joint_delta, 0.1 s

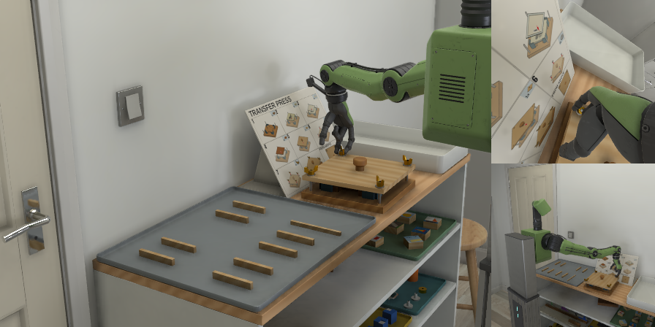R joints 63 15 28 -93 78, 661 -311 111, -2 51 -86, -4 -86 -51, 44, tips 15 8 124, 20 95 126, 6 40 64, -13 93 121. Torso joints 781. Base. Camera -665 1392 766, 67 -67 -31, -72 -70 -2

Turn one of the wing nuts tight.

R499501502499560504t500500500i493507496m500500500r502495500 B500500500
